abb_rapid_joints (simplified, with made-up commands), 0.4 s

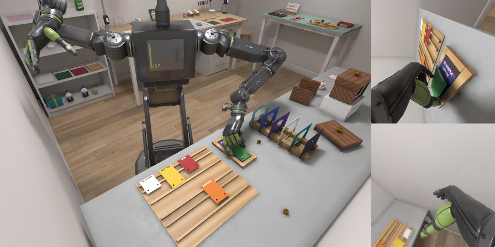R joints 66 112 -21 133 93 -72 109, 351 -366 409, 61 47 -64, 56 -83 -7, 96, tips 15 -12 123, 21 106 124, 4 106 125, -13 107 122, -28 104 102. L joints 59 71 -86 124 21 -38 8, 468 248 26, 57 30 -77, -46 89 0, 38, tips 15 -10 124, 15 -83 125, 6 -44 70, -10 -41 62, -21 -39 57. Torso joints 376. Base. Camera 1058 -84 683, -76 14 -63, 18 98 1
T_ROB_R: MoveAbsJ [65.9,111.6,-20.8,132.8,93.5,-72.4,108.7], v10, fine, tool0;
T_ROB_R: g_MoveTo 96.0;
T_ROB_R: Set_thumb [15.0,-12.0,123.1];
T_ROB_R: Set_index [21.1,105.6,124.2];
T_ROB_R: Set_middle [3.9,106.3,125.3];
T_ROB_R: Set_ring [-12.5,106.7,121.6];
T_ROB_R: Set_little [-28.2,104.4,102.2];
T_ROB_L: MoveAbsJ [58.8,70.6,-85.7,124.0,20.6,-37.7,7.6], v10, fine, tool0;
T_ROB_L: g_MoveTo 38.0;
T_ROB_L: Set_thumb [15.0,-10.4,124.5];
T_ROB_L: Set_index [14.7,-83.2,125.4];
T_ROB_L: Set_middle [6.1,-43.6,70.2];
T_ROB_L: Set_ring [-10.0,-40.8,62.3];
T_ROB_L: Set_little [-21.0,-39.3,56.5];
Set_torso [376.5];
Set_base [0.0,0.0,0.0];

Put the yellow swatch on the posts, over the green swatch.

T_ROB_R: MoveAbsJ [65.9,111.6,-20.8,132.7,93.4,-72.4,108.7], v10, fine, tool0;
T_ROB_L: MoveAbsJ [59.4,66.6,-83.8,127.0,17.3,-45.6,9.2], v100, fine, tool0;
T_ROB_L: g_MoveTo 48.3;
T_ROB_L: Set_thumb [15.0,-3.2,124.5];
T_ROB_L: Set_index [14.7,-89.9,125.4];
T_ROB_L: Set_middle [6.1,-43.6,72.8];
T_ROB_L: Set_ring [-9.9,-40.7,64.8];
T_ROB_L: Set_little [-21.2,-39.2,59.0];
Set_base [0.0,0.1,0.0];
